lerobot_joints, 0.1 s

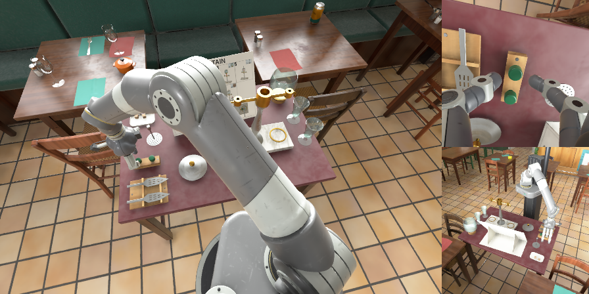R joints -53 52 18 81 -35 57 32, 341 587 826, 2 1 -100, 86 50 3, 40, tips 0 -33 176, 30 125 157, 0 30 178, -30 125 157. Torso joints 731. Base. Camera 7 170 1585, 50 10 -86, 19 -98 0
{"j1.pos": -53.0, "j2.pos": 51.8, "j3.pos": 18.1, "j4.pos": 81.0, "j5.pos": -35.4, "j6.pos": 57.3, "j7.pos": 32.1, "grip.pos": 26, "thumb_x.pos": 0.0, "thumb_y.pos": -32.8, "thumb_z.pos": 175.7, "index_x.pos": 30.3, "index_y.pos": 124.9, "index_z.pos": 156.8, "middle_x.pos": 0.0, "middle_y.pos": 30.2, "middle_z.pos": 178.3, "ring_x.pos": -30.3, "ring_y.pos": 124.7, "ring_z.pos": 157.0, "t1.pos": 731.3, "forward.pos": 0.0, "left.pos": 0.0, "turn_left.pos": 0.0}

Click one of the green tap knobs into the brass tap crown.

{"j1.pos": -53.2, "j2.pos": 53.3, "j3.pos": 17.7, "j4.pos": 80.8, "j5.pos": -35.3, "j6.pos": 55.8, "j7.pos": 33.2, "grip.pos": 19, "thumb_x.pos": 0.0, "thumb_y.pos": -27.8, "thumb_z.pos": 174.7, "index_x.pos": 30.3, "index_y.pos": 122.9, "index_z.pos": 158.8, "middle_x.pos": 0.0, "middle_y.pos": 21.2, "middle_z.pos": 176.3, "ring_x.pos": -30.3, "ring_y.pos": 122.7, "ring_z.pos": 159.0, "t1.pos": 731.2, "forward.pos": 0.0, "left.pos": 0.0, "turn_left.pos": 0.0}
